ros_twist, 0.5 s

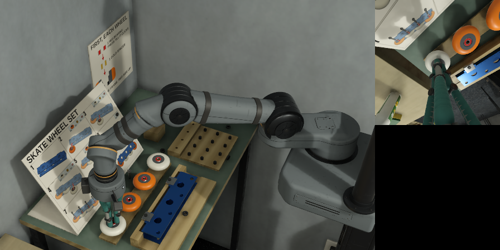R 592 341 63, 0 0 -100, 6 -100 0, 11. Base. Camera -27 1135 1304, 32 -68 -66, -90 -43 1

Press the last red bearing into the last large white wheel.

twist: {linear: {x: 0.000, y: 0.000, z: -0.012}, angular: {x: 0.00, y: 0.00, z: 0.00}}
gripper: {position: 0.011}
cmd_vel: {linear: {x: 0.000, y: 0.000}, angular: {z: 0.000}}
